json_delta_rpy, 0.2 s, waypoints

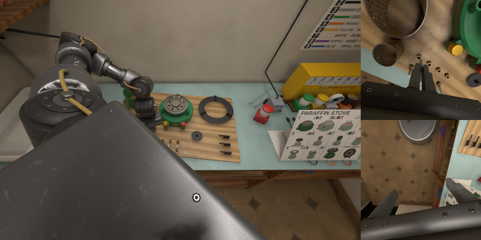R 375 -274 444, 0 0 -100, 48 88 0, 110. L 281 421 115, 1 0 -100, 87 -49 0, 6. Base. Head 43 56. Camera 102 49 779, 41 39 -83, 69 -73 0

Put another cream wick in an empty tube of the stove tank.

{"right": {"position": {"x": 0.2, "y": 0.1, "z": 0.0}}, "left": {"position": {"x": 33.5, "y": 13.7, "z": 26.8}, "rotation": {"roll": 0.1, "pitch": 0.2, "yaw": 0.0}, "grip": 0.00}, "base": {"forward": -0.2, "left": 0.0, "turn_left": 0.0}}
